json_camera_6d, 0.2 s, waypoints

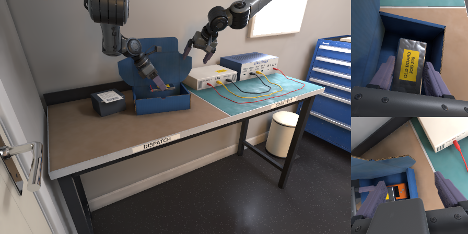R 90 -271 967, -34 49 80, 94 11 33, 94. L -63 -146 960, 56 65 52, 25 46 -85, 55. Base. Camera 434, -1 -88 -48
{"right": {"position": [0.090, -0.271, 0.967], "rotation": [-0.069, -0.866, 0.495, 0.937, 0.114, 0.330], "gripper": 0.094}, "left": {"position": [-0.063, -0.146, 0.960], "rotation": [0.786, -0.610, -0.096, 0.252, 0.460, -0.852], "gripper": 0.055}, "base": [0.000, 0.000, 0.000]}

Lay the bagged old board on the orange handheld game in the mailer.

{"right": {"position": [0.090, -0.271, 0.967], "rotation": [-0.069, -0.866, 0.495, 0.937, 0.114, 0.331], "gripper": 0.094}, "left": {"position": [-0.063, -0.123, 0.977], "rotation": [0.787, -0.609, -0.097, 0.252, 0.461, -0.851], "gripper": 0.051}, "base": [0.000, 0.000, 0.000]}
